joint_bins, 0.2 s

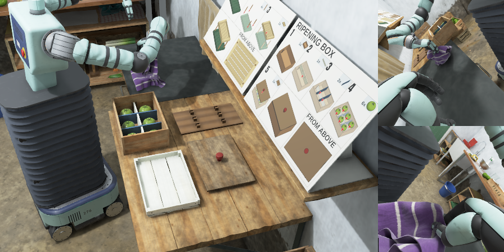R joints 66 32 -45 76 134 -111 -38, 487 -62 123, 0 0 -100, -56 83 0, 0, tips 22 46 98, 13 52 104, 5 27 99. L joints 68 51 -35 62 143 -117 -35, 566 261 199, 0 -1 -100, 11 99 -1, 37, tips 8 -17 104, 17 -73 105, 4 -60 106. Torso joints 250. Base. Camera -303 -1731 1149, 42 65 -63, 84 -54 0

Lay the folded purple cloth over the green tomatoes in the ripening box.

129 112 126 109 116 133 118 0 128 128 128 128 128 128 128 128 128 128 128 128 128 128 128 128 116 128 128 128 128 128 128 128 128 128 128 128 128 128
